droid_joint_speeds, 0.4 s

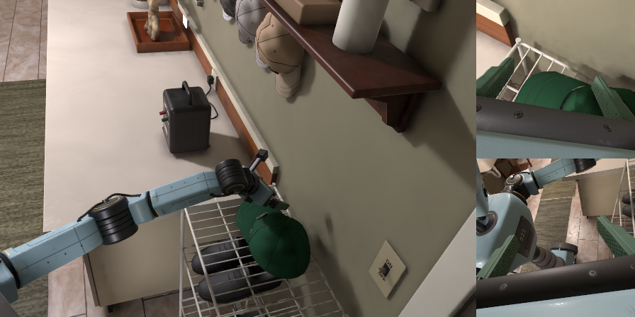R joints 101 37 -48 90 -37 91 -22, 331 -92 1336, -31 79 -52, 95 29 -12, 110. L joints 84 29 -49 42 -143 65 23, 749 419 1086, 72 23 -66, 30 -95 -1, 110. Torso joints 251. Camera 316 -304 1908, 31 70 -65, 94 -32 10

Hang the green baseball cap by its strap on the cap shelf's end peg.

[0.00, 0.00, 0.00, 0.00, 0.00, 0.00, 0.00, 0.00, -0.30, 0.35, 0.01, 0.99, -0.03, 0.40, 0.45, 0.00, 0.000]
